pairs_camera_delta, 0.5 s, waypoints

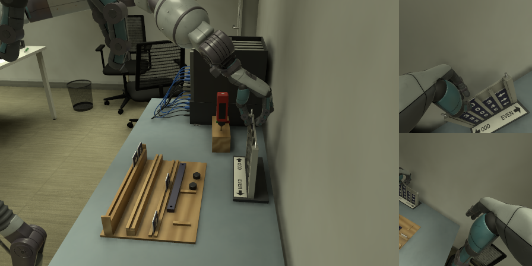R -170 -104 395, 0 88 47, 100 4 -7, 119, tips 21 -14 152, 30 130 154, 6 130 155. L 172 -42 1008, 4 88 48, -99 -2 12, 13, tips 22 -41 153, 30 -74 155, 6 -75 155. Base. Camera 1433, 0 -88 -47

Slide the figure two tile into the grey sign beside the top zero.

R: position x=+0 y=+0 z=+0 thumb thumb_x=+0 thumb_y=+0 thumb_z=+0 index index_x=+0 index_y=+0 index_z=+0 middle middle_x=+0 middle_y=+0 middle_z=+0 | L: position x=-2 y=-12 z=-8 rotation rx=+0.0 ry=+0.9 rz=+0.5 grip=+1 thumb thumb_x=-1 thumb_y=+1 thumb_z=+0 index index_x=+0 index_y=+0 index_z=+0 middle middle_x=+0 middle_y=-1 middle_z=+0 | base forward=+0 left=+0 turn_left=+0.0
